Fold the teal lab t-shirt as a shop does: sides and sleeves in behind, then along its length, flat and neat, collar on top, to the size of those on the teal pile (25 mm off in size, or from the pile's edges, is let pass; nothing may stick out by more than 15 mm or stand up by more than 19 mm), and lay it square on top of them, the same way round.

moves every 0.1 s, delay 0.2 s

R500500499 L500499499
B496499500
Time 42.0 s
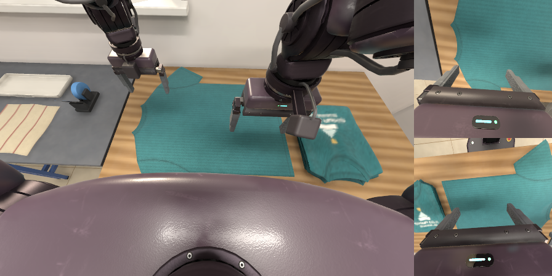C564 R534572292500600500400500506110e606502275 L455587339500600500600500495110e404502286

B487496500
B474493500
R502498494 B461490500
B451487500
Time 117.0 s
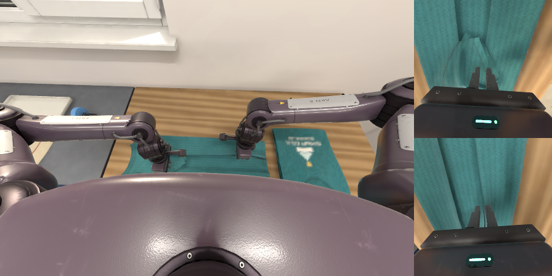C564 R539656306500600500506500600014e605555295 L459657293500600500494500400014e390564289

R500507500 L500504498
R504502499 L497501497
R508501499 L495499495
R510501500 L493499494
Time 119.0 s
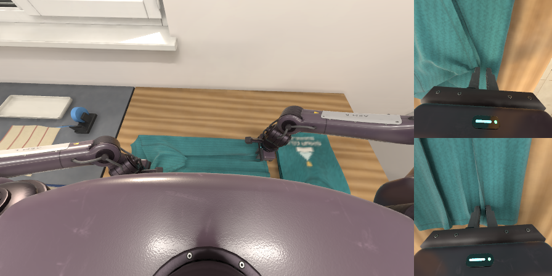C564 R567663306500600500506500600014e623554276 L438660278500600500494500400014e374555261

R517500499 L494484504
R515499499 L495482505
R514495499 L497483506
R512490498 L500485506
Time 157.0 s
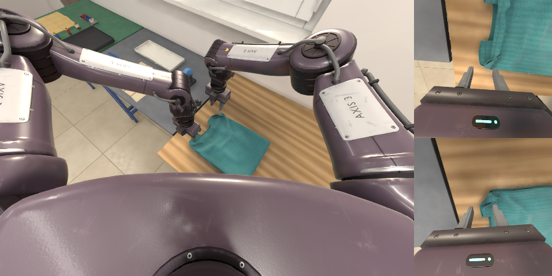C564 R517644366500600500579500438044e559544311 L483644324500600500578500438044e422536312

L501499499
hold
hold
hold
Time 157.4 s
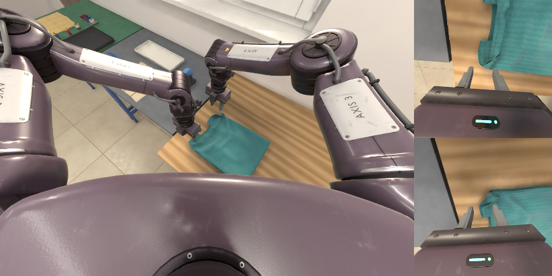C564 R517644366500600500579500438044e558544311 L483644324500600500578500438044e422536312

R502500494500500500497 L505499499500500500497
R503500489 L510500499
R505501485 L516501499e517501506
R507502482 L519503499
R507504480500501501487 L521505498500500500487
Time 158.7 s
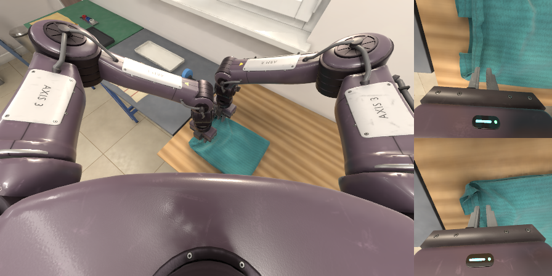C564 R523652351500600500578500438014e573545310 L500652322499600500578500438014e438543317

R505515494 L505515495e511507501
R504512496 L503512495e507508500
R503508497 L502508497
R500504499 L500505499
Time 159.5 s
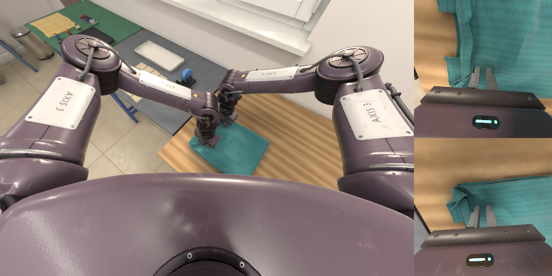C564 R526661348500600500578500438014e575550309 L503661320500600500578500438014e443549317

R492501504 L492501505
R491501505 L491501506
R491500506 L491500506
R490500507 L490500506
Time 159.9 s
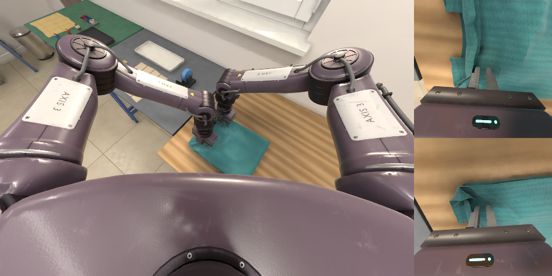C564 R523661350500600500578500438014e571551310 L500661322500600500578500438014e441549317

R490500507 L490501507
R490500506 L490501507
R490501507 L489500507
R490501507 L489500507
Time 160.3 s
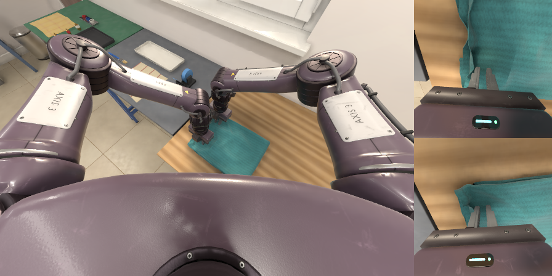C564 R519662354500600500578500438014e566553311 L496662325500600500578500438014e437548317

R489500507 L489501507
R489500507500500500500 L489501507
R490500507 L489500508
R490500507 L490500508e492504498
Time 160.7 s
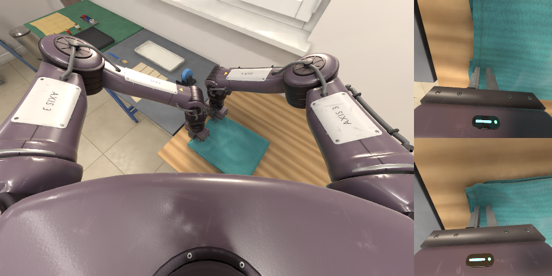C564 R514663357500600500578500438014e559555311 L492662329500600500578500438014e434548316

R490500507 L490500508e491507498
R489499507 L489500508
R488499508 L488499508
R489499508 L488499507
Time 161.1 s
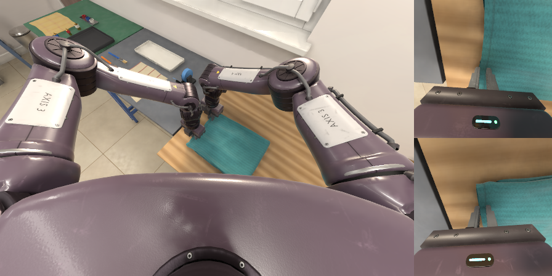C564 R509662361500600500578500438014e552556310 L487662333500600500578500438014e430548316

R491499506 L490499506
R494496503 L493496505
R497493501 L496494503
R499488500 L498489501
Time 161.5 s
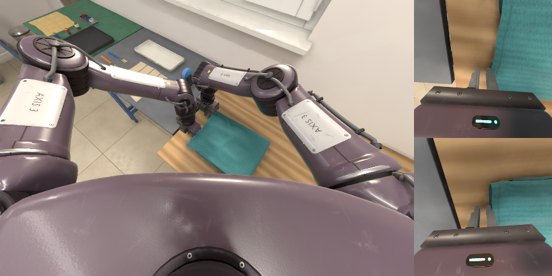C564 R504662365500600499578500438014e542559308 L482662336500600500578500438014e427547315

R499484499 L499485501
R501484499 L500484500
R501485498 L501485499
R502486497 L501487498
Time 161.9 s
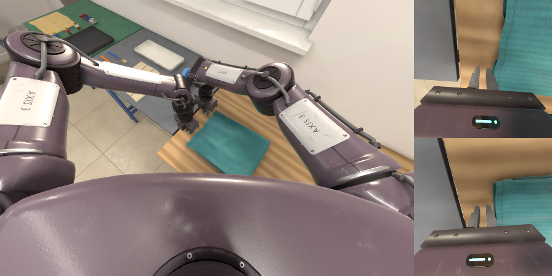C564 R503657366500600500578500438014e540557308 L480657338500600500578500438014e425545314

R505488496 L503488497
R506489495 L505488496e504492501
R507489493 L506489495
R508490492 L508490493
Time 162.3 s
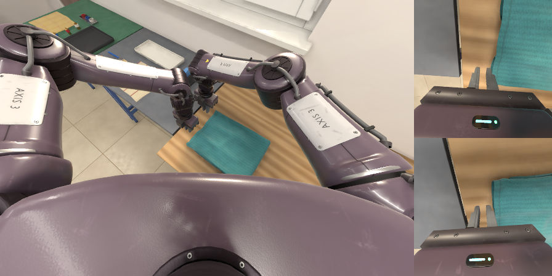C564 R503651366500600500578500438014e544553309 L481652337500600500578500438014e423542313

R509491492 L508491493
R510492492 L509491493
R509492493 L509493492
R508494493 L508495493
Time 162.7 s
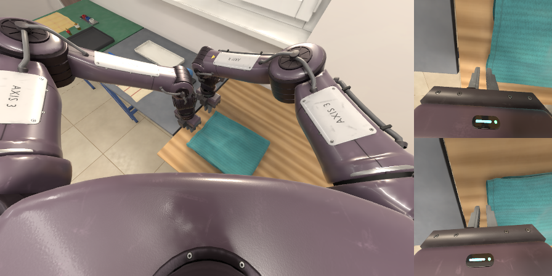C564 R506648364500600500578500438014e551549311 L484648335500600500578500438014e424540314

R507495493 L507495495
R506496495 L505496496
R504497496 L504497496
hold
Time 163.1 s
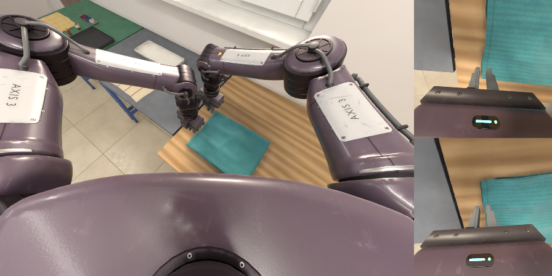C564 R509646361500600500578500438014e557546311 L487646333500600500578500438014e426539314

hold
hold
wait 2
R502500498 L499500499
hold
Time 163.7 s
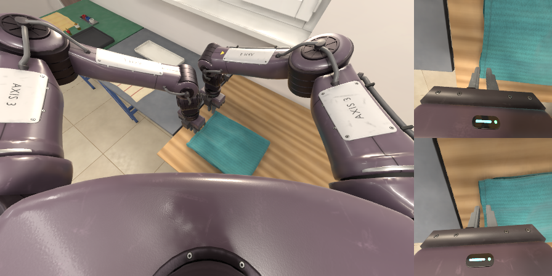C564 R510645361500600500578500438014e558546311 L488645332500600500578500438014e426539314

hold
R501499498
hold
B499499500
B495492500
B486480500
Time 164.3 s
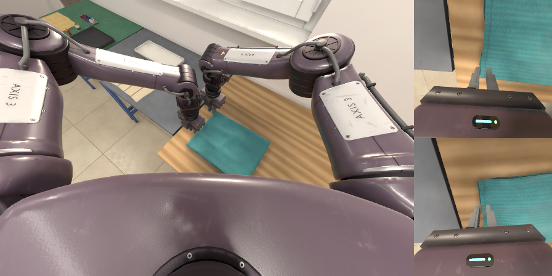C564 R510645360500600500578500438014e559546311 L487645332500600500578500438014e426539314

B478469500
B473462499
B473461499
B477467499
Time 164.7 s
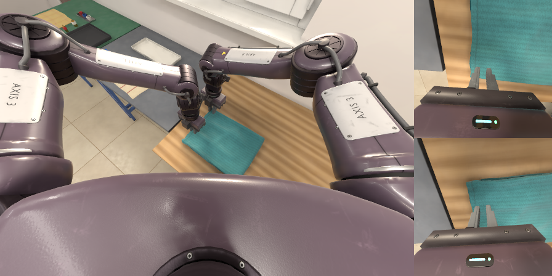C564 R512645359500600500578500438014e559545312 L489645331500600500578500438014e426539315

B486480500
B495493500
hold
hold
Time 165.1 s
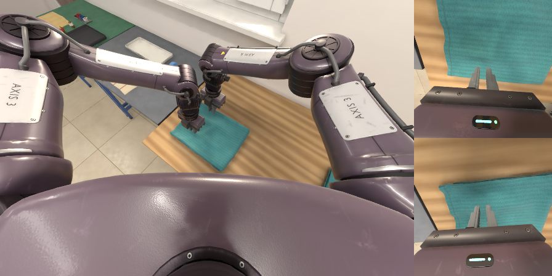C564 R509645362499600500578501438014e556546314 L486645333499600501578501438014e423539316

hold
hold
hold
hold
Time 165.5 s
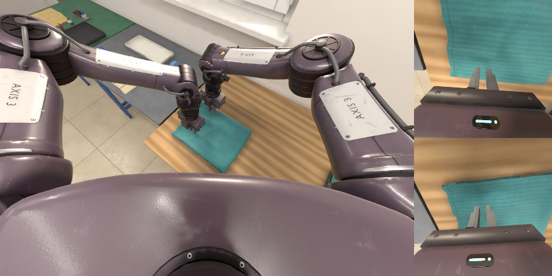C564 R511645360500600500578500438014e559546311 L488645332500600500578500438014e427539314

hold
hold
hold
R505499496 L504499495
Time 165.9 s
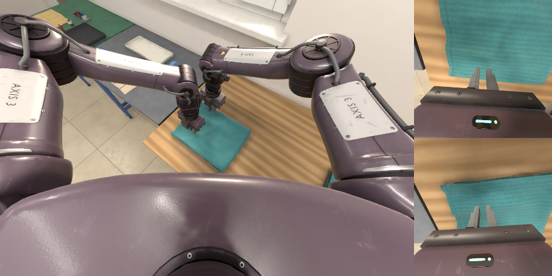C564 R510645360500600500578500438014e559546311 L487645332500600500578500438014e426539314

R510498493500500500504 L508499491500500500504
R515499489 L513499487
R520499486500500500508 L517499483500500499508
R524499485500500499500 L520500480
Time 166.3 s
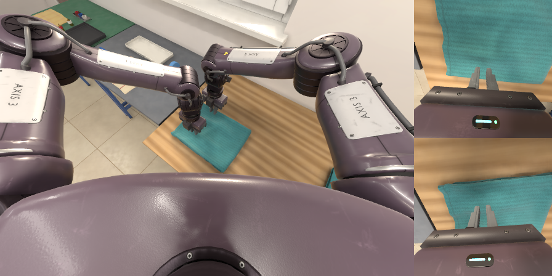C564 R513645359500600500578500438014e561545311 L490645330500600500578500438014e427539314

R525499484499500499512 L521500478499500499511
R525500483499500499500 L521500477
R525500484499500499504 L521500478499500499504
R524501484 L520500479e518503503
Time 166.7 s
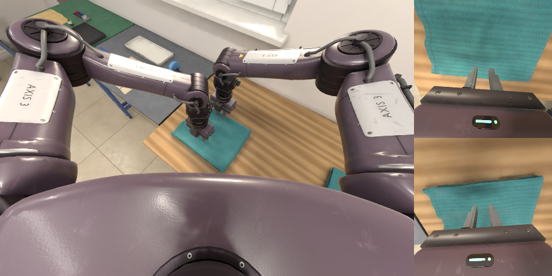C564 R523645352501600499578499438026e572544310 L498645321501600499578498438026e431541316

R523501484499500499504 L519500479500500499503e519502502
R523500485e517496494 L519501479
R523500486499500499503e516494494 L518501479499500499504
R522501486e517499493 L518501480
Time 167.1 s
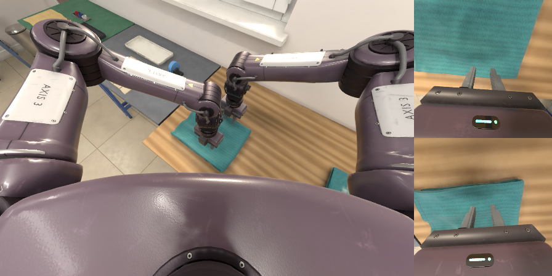C564 R533645345502600498578497438034e583542307 L506645312502600498578497438033e439542317

R521503485499500499504e516501493 L517502481499500499504
R521501487e514498493 L517501482
R521501488500500499503e515499492 L516502482500500499503
R520502487500500499500 L516503481499500499500
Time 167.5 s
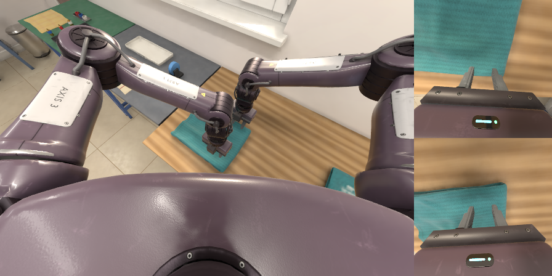C564 R543647340503600497578496438041e592541303 L514647304503600497578496438041e446545318

R519503488499500499500 L515503482499500499500
R516507490 L513507485
R513511491 L510511487
R509511494 L507510491
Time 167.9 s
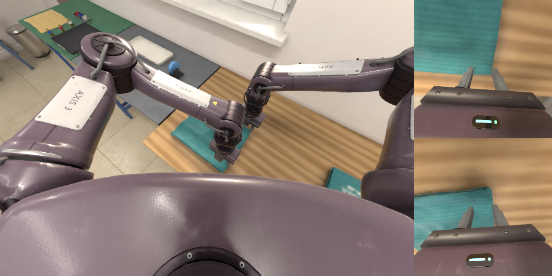C564 R552648335504600496578494438044e599540299 L521648296504600496578494438044e453548317

R506507496 L504507493
R503503497 L501504496
hold
hold
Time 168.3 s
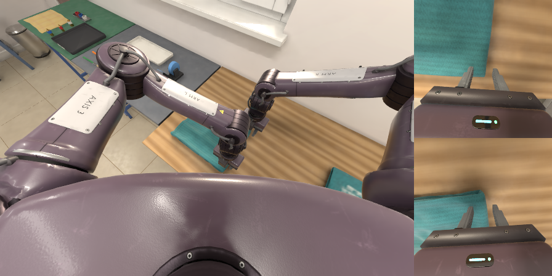C564 R556652333504600496578494438044e602542297 L524652292504600496578494438044e458551316

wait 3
R498499500
L498499500
hold
R499499499
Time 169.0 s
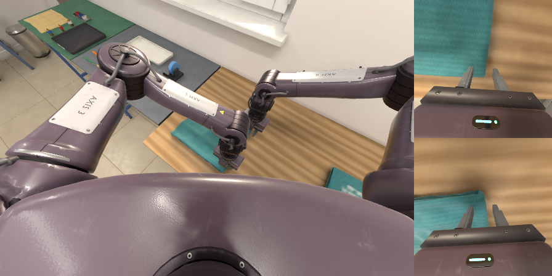C564 R556652332504600496578494438044e602543297 L524653292504600496578494438044e459552316

hold
L499500499
R499501500 L499502499
R498504500 L499504499
R498507499 L498507499
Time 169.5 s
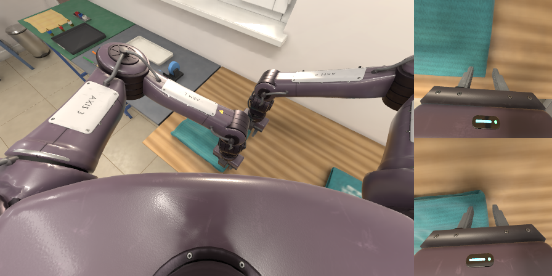C564 R556652333504600496578494438044e602543298 L524652293504600496578494438044e458552316

R498508500501499499500 L498509500
R498508500 L498509500
R498508500 L498508500
R498509500 L498509500
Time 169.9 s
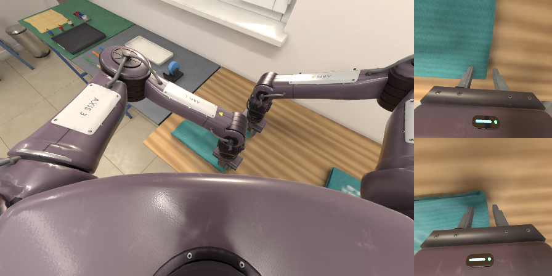C564 R555655333505600496579494438044e601544298 L524656293504600496578494438044e458553316

R498508500 L498509500
R498507500 L498507500500500499500
R499505500 L498505500
R499502499
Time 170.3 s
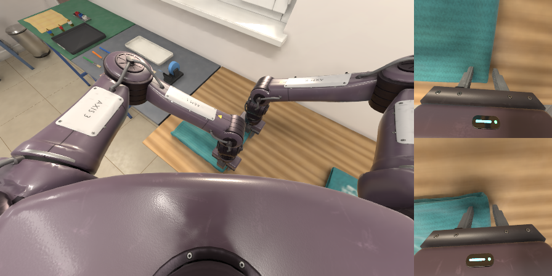C564 R555660333505600497579494439044e599547299 L523660293504600496578494438044e458556316

R499500499
hold
hold
L499500499
R499500499
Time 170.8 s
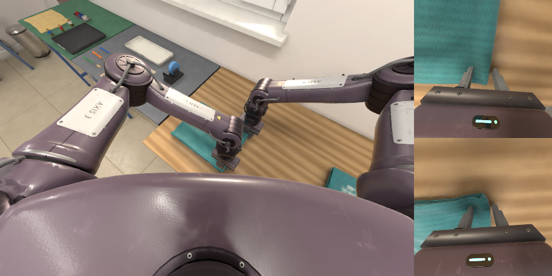C564 R555661334505600497579494439044e599548300 L523661293505600496578494438044e458557316

R499501499 L499501499
R499502499
R499502499
R500502499
R500502499 L499501499
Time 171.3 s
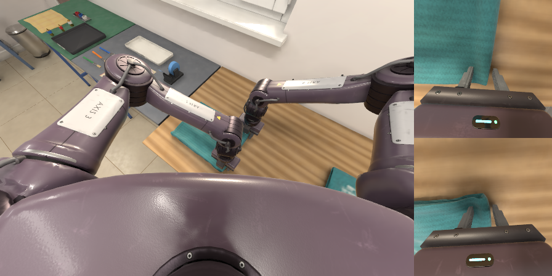C564 R555662334505600497579494439044e598548300 L523662293505600496578494438044e458557316

hold
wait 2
R499502499 L500501499
hold
hold
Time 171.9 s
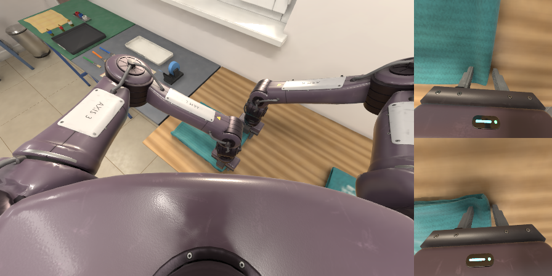C564 R555662334505600497579494439044e599549300 L523662293505600496578494438044e458557316

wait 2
R500501498499500500494 L499500499500500500494
hold
L499501500
R499501499500500499500
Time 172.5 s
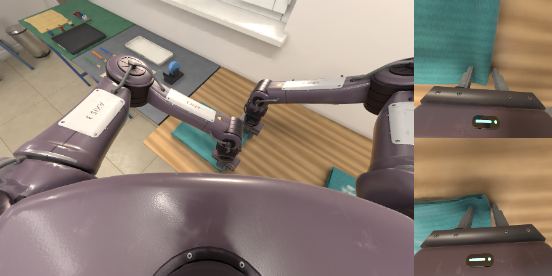C564 R555662334505600497579494439044e599549300 L523662293505600496578494438044e458557316

hold
hold
R501502498500500500494 L500501499500500499494
hold
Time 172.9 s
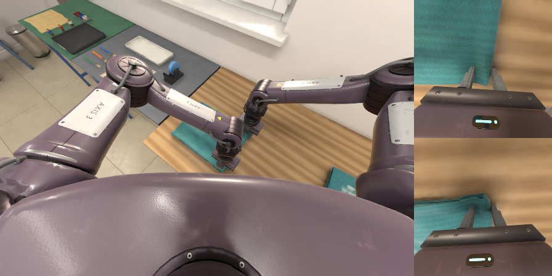C564 R555662334505600497579494439038e599549300 L523662294505600496578494438038e459557316

R501501498499501499500
L500501498500500500500
R500502498500500499494 L500501498500500500494
hold
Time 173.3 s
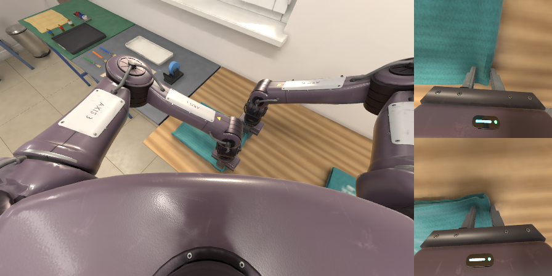C564 R555662334505600497579494438032e599549300 L523662294505600496578494438032e458558316

hold
R501502498499500500500
hold
hold
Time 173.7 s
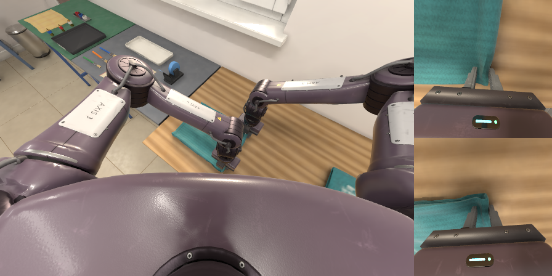C564 R555663334505600497579495439027e599549300 L523662294505600497578494438027e459558316

R501501497500500499495 L500500499500500500494
hold
R501502498499501500495
L499501498
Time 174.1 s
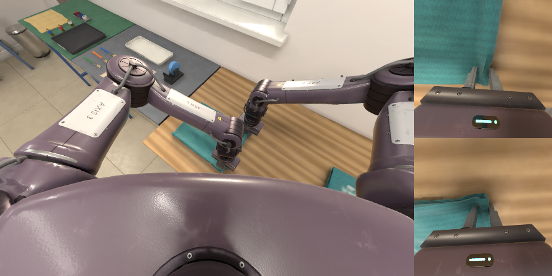C564 R555662334505600497579495439027e599549300 L523662294505600497578494438027e459558316

R500501498
R500501498500500499497
R500501498500500499494 L499500499500500499495
hold
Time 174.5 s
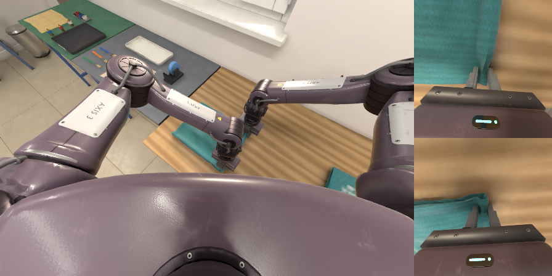C564 R555662334504600497579495438020e599549300 L523662294505600497578494438021e459558316

R500502498500500500492 L499501499500500500492
R501501498500500500492 L500501499500500500492
R501501499499500499494 L500501498499500500495
R500502499499500499495 L499501499499500500495
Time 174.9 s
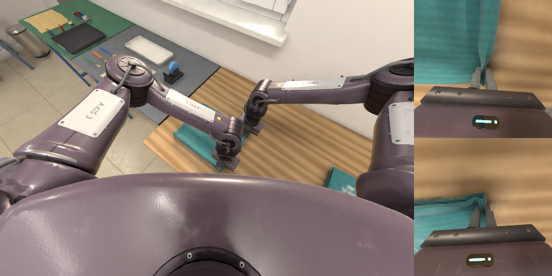C564 R555662334505600497579495438011e599549300 L523662294505600497578494438010e458558316

R500502499
R500501499 L499501499
hold
hold
hold
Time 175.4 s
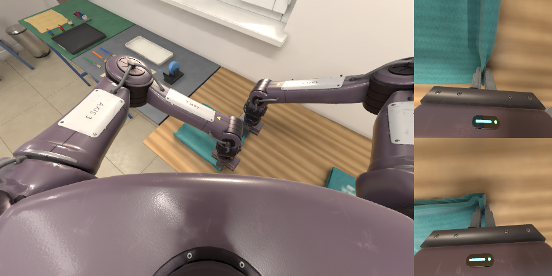C564 R555662334505600496579494439008e598549300 L524662294505600496578493438007e458558316

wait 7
R500501499
R500499499501500500500 L498499499
R500496500 L498496499501500501500
R499491500501500501500 L498491500
R499486500 L498487500501500501500
R499482500501500501500 L498483500501500501500
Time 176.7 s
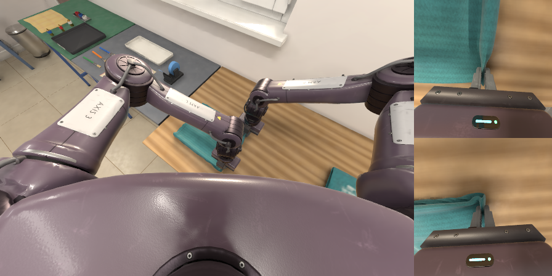C564 R555661334505600497579494439007e599548300 L523661293505600497579494438007e458557316

R498480500501500501500 L498480499501500502500
R497478500501500502500 L497478500501500502500
R498476500501500502500 L497476500501500502500
R498474501501500502500 L497474501501500502500e500481501
